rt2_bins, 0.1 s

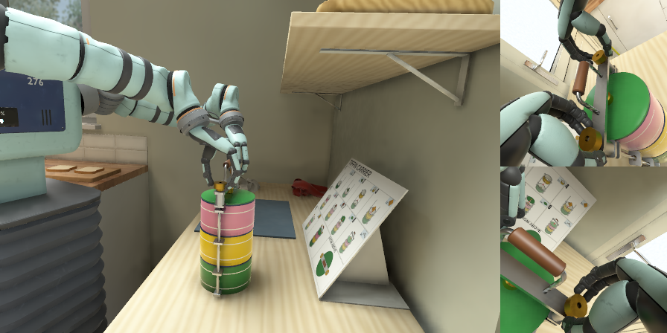R 495 127 1120, 0 0 -100, 100 8 0, 29, tips 13 19 104, 21 61 105, 5 61 105. L 457 268 1119, 0 0 -100, -81 59 0, 30, tips 13 -18 104, 20 -60 105, 6 -61 105. Base. Camera 768 -348 1259, -39 90 -19, 91 41 4

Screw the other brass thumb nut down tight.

0 128 128 128 128 128 169 155 128 128 128 128 128 128 128 128 128 128 128 128 129 128 168 155 128 128 128 128 128 128 128 128 128 128 128 128
